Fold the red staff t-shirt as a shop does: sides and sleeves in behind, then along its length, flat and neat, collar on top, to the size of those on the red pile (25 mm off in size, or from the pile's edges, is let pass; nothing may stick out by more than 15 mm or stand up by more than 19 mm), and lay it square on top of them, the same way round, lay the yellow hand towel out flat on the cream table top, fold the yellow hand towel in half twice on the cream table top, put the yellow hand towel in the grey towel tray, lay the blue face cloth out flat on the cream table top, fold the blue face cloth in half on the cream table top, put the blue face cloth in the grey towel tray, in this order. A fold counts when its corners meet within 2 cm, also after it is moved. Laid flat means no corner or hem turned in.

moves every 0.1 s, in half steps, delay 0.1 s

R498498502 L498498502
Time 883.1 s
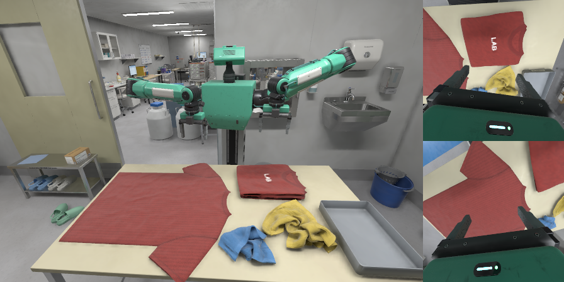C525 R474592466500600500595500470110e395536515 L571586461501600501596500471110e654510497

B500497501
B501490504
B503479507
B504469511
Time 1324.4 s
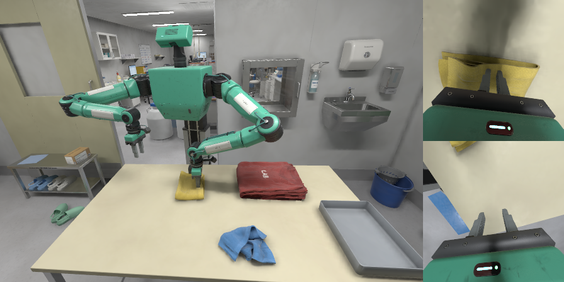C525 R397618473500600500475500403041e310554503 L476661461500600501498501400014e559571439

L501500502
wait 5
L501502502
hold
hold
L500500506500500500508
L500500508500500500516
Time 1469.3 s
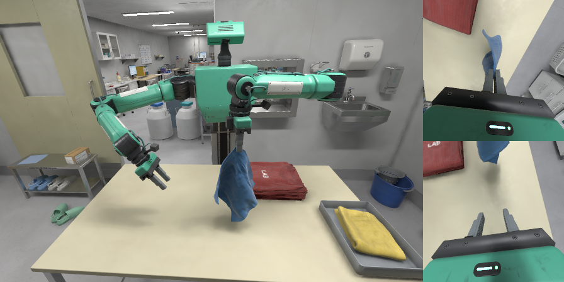C525 R449615404557582496493500400044e365553481 L521575397500600501509501400004e608528431

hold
R504498502 L502498502498502500500
R508498500500498498500 L502498502498504500500
R510498500502496498500 L502498502500506500500
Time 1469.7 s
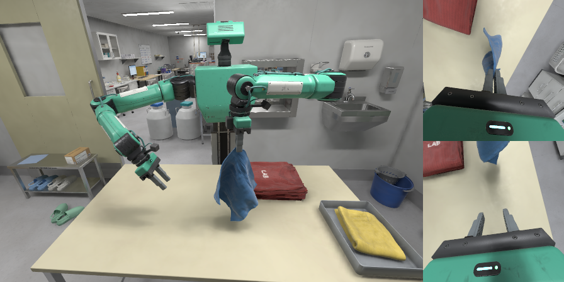C525 R449615404557582496493500400044e365553481 L521575397500600500509500400004e608528431

R510498500502494498500 L502498502500508500500
R514496499500494496500 L502498502500512500500
R516498499500492496500 L504498504500514500500
R518498499502490494500 L504498504500514500500
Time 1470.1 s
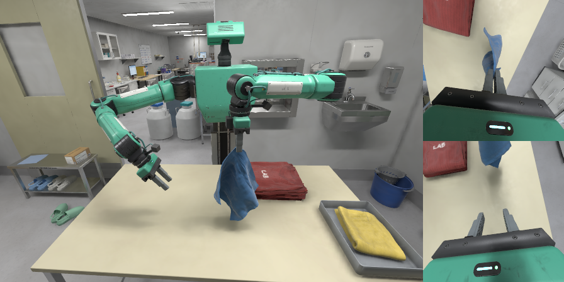C525 R452615404560580499497501400044e366554479 L521575396500600500501500400004e608528431

R520498499502490494500 L502498502500516500500
R522498497502488494500 L502498502500520500500
R524496497502486492500e517506471 L502498502500522500500
R528496495502486492503 L502498502498524502500
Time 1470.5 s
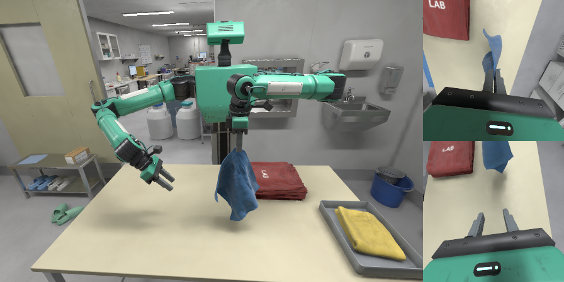C525 R457615402564576507508503400044e369556473 L522575396500600501486501401004e608529431

R530498495502486492500 L502498502498526502500
R532498495502484490500 L502498504500528500500
R532496493502482488500 L502498502500530500500
R534496493504480488500 L502498502498532500500
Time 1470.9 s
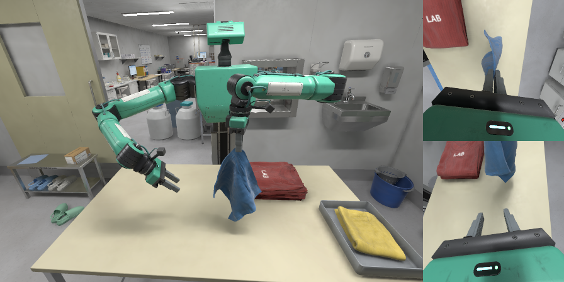C525 R462615401567572515518504402047e373558469 L521575397500600500468500405004e608529431

R538498493504478488500 L504498502498534500500
R540496494502478488500 L504498502500534500500e498496500
R538496493502480488500 L502498502500534500500
R534496495504480490500 L502496504500534500500
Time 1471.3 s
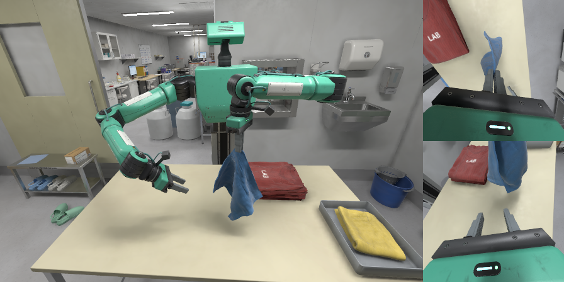C525 R470614399570565529535504406047e380563461 L522575396500600500445500417004e608529431

R532498495504482490500 L502498504500532500500
R530496493502484490500 L502498502498528500500
R528496495502484490500 L502498502498526500500
R526496497502484492503 L502498502500524500500
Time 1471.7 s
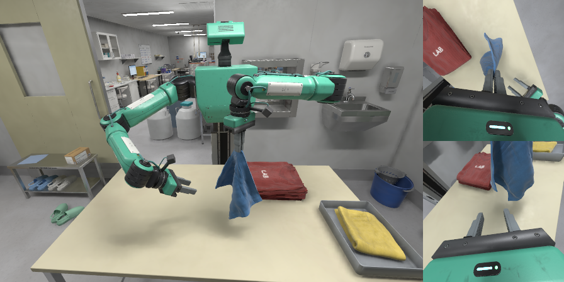C525 R477614397571558540547503412047e388567453 L522575396500600500427500432004e608530431

R524498497502486494500 L502498504500522500500
R522496497502488494500 L502498504500520500500
R520496497500490494500 L502498502500518500500
R518498499500492494500 L502498502500516500500
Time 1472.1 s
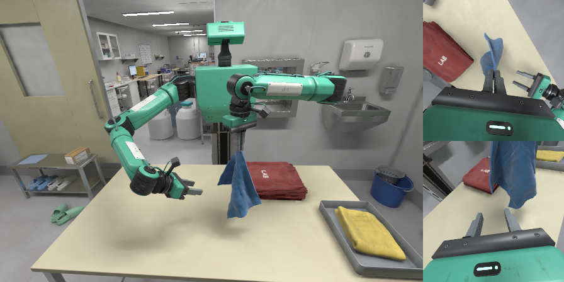C525 R482614395569553549557502418050e396570447 L521575396500600500416500446004e608530431

R514498501502492496500 L502498504500514502500
R512498500502492496500 L502498504500512502500
R512498498 L504498502500508500500
R508498500500496498500 L504498502500506500500
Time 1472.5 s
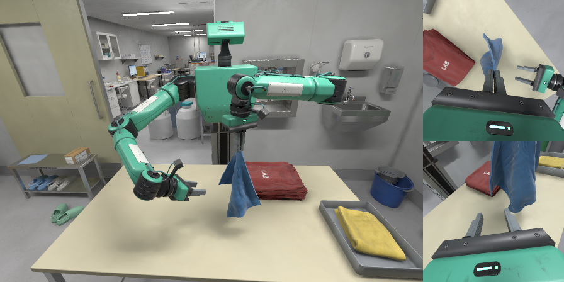C525 R485614395568551553561501421050e400571445 L522575396499600500411499454004e608531431

R506498500 L502498504500506500500
hold
hold
hold
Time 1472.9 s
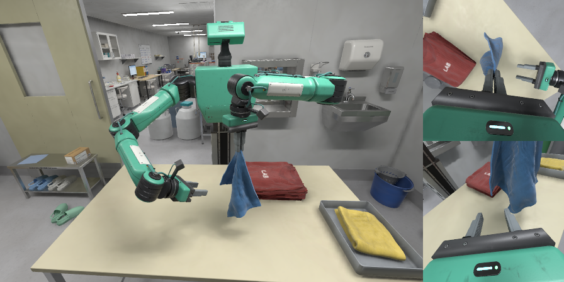C525 R485614394568550554562500422050e401571444 L522575396499600500410500456004e608531431

hold
hold
hold
L502498502
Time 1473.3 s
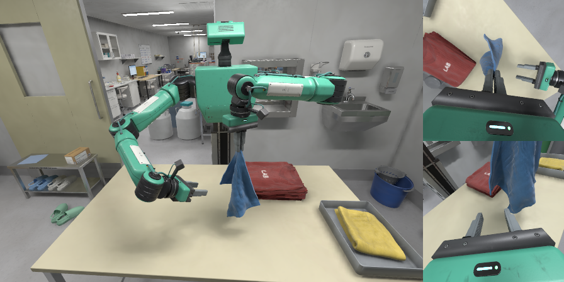C525 R485614394568550554562500422050e401571444 L522575396499600500410500456004e608531431

hold
hold
hold
hold
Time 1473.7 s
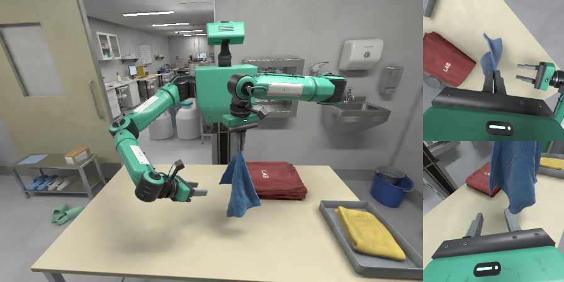C525 R485614394568550554562500422050e401571444 L522575396499600500410500456004e608531431

hold
hold
hold
hold
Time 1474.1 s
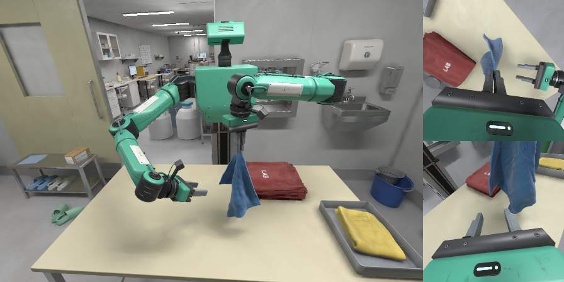C525 R485614394568550554562500422050e401571444 L522575396499600500410500456004e608531431

hold
hold
hold
hold
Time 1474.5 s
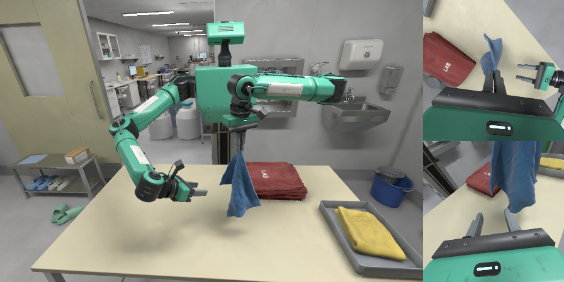C525 R485614394568550554562500422050e401571444 L522575396499600500410500456004e608531431

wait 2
R506498508500500498500
R509498514500502498497
R517500523502508498500
R525502531502510496500
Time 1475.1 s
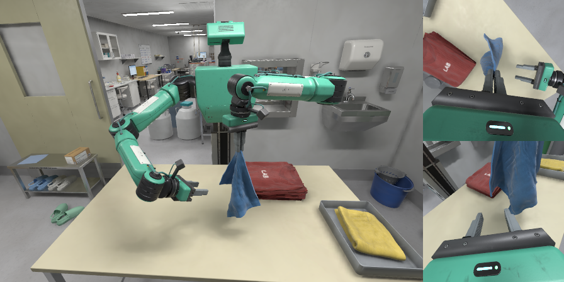C525 R486614396568549554562500421047e400572445 L522575396499600500410500456004e608531431

R529502535502512496500e483508517
R533502535502514496497e481508519
R535506535502516494500e485514519
R535508535504516494497
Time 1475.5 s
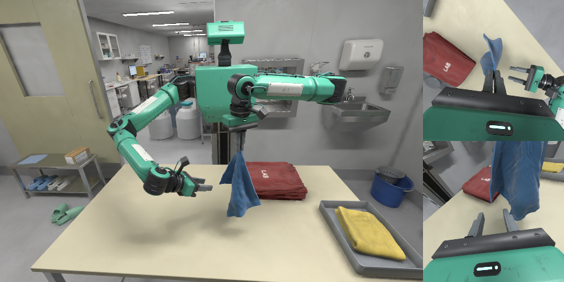C525 R493615403575546547553500415044e395574451 L522575396499600500410500456004e608531431

R535506531504516494500
R539508530504516494493
R541510528502512494500
R541512526500508496493
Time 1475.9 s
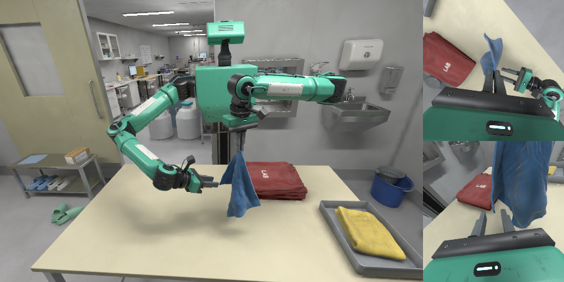C525 R500617409582542540544500410034e393577454 L522575396499600500410500456004e608531431

R539514522 L502498502
R535514515500502500497
R526510511
R516506509
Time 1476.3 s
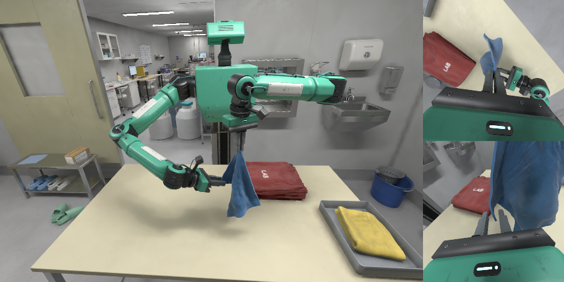C525 R509621413584540537540500408024e395581454 L522575396499600500410500456004e608531431

R508502504
hold
hold
R500498502500500500476
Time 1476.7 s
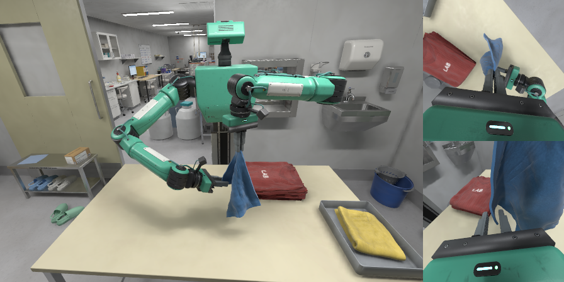C525 R510622414584540537540500408024e396582454 L522575396499600500410500456004e608531431

hold
hold
hold
hold
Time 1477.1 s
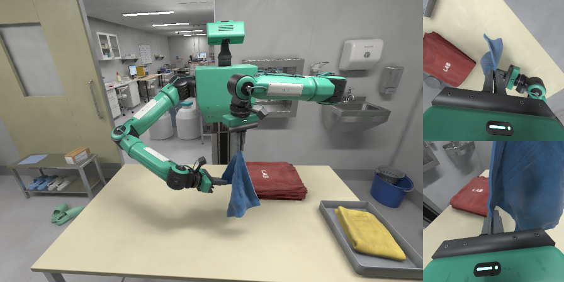C525 R510622414584540537540500408003e396582454 L522575396499600500410500456004e608531431

hold
hold
hold
hold
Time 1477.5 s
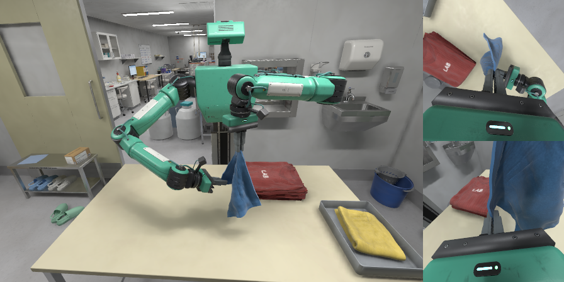C525 R510622414584540537540500408003e396582454 L522575396499600500410500456004e608531431

hold
hold
R500498502 L500498502
R496498502500500502500
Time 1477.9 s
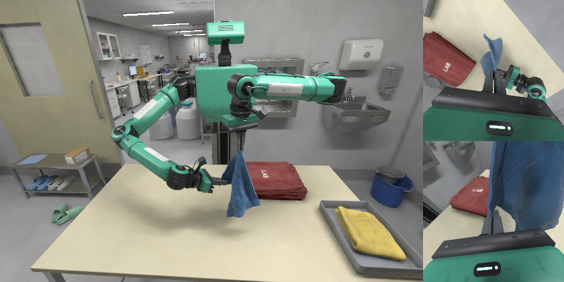C525 R510622414584540537540500408003e396582454 L522575396499600500410500456004e608531431

R490498500498500504500 L498498502500496502500
R484496499498502506500 L496498500500494502500
R478494499500504508500 L494500498502494502500
R472494497500504510500 L492500498502492504500
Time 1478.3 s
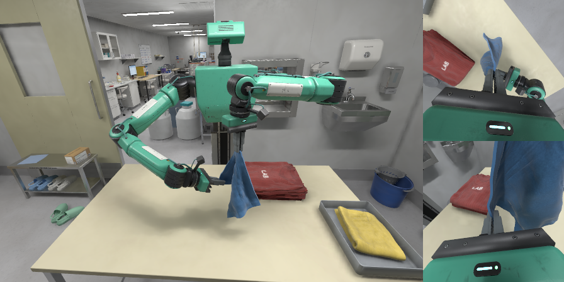C525 R507621413583543536539501408003e394580455 L521575396499600500411499454004e607531430

R464492495498504510500 L490500498502488504500
R460490494498506512500 L488500496504486504500
R454490492497506516500e474466507 L484502495504486506500
R448490490497506518500e474462507 L484504493504484506500e490504498
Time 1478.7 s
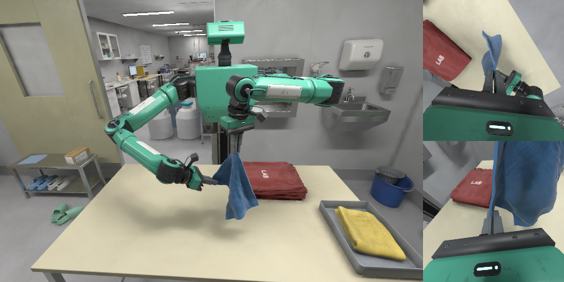C525 R497620411579552531535503406003e387573457 L517576394494600503417497445004e605533430

R442488488497508520500e472460511 L482506493504482508500
R437486486495510520500 L480506493504480508500
R437482486495510522500 L480508491506478508500
R435482483497510524500 L478512491506476508500
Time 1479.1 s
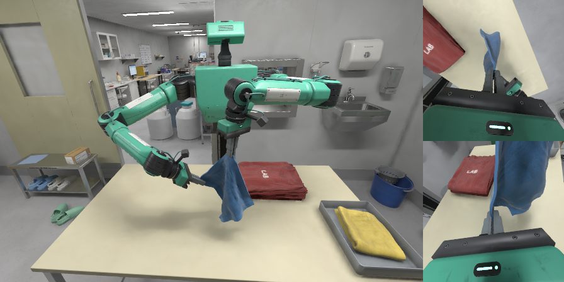C525 R485617409574563525529504404003e382566460 L513577392489599505425495434004e603533429

R435480479497510524500 L478514491506476510500
R437478480497510524500 L478514489506476510500
R439478480495510524500 L478514489506476508500
R439478478495510524500 L476514491506476508500
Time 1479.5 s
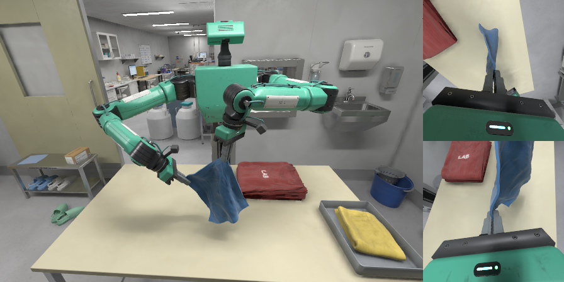C525 R470613404563576518520507402003e376558463 L508581390481598507439494421004e601537429

R441476478495510526500 L476516491504476510500
R445474476495512526500e494468500 L476518491504476510500
R447472474495512526500e496468498 L476518489506476510500
R449472474495510524500e500472494 L478518489506476508500
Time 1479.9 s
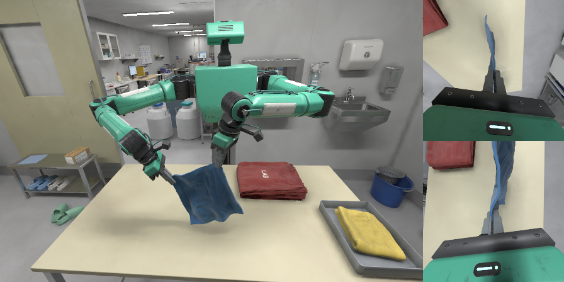C525 R457608398549587511511506401003e373551466 L502585387473596507455494411004e598542428

R453472474495510524500 L476522491506476508500
R459474474495510524500 L476520491506476510500
R465476477497510522500 L480518491506478508500e488516500
R469476477497510522500 L482518491506480508500e488514500
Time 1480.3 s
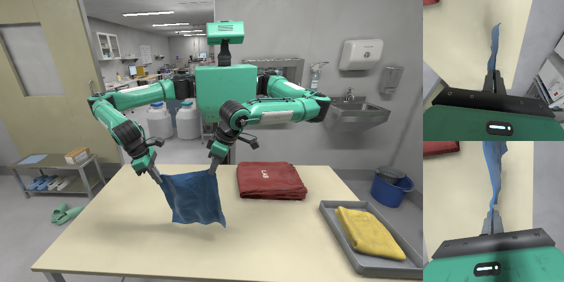C525 R445602392532595505502504400003e373545464 L496591384465594506474497403004e595547428

R475478479495508518500 L484516493504482508500
R481480483495506516500 L486514495502484506500
R484484487497506514500 L488512498502486504500
R486486487498506512500 L490510498502488504500
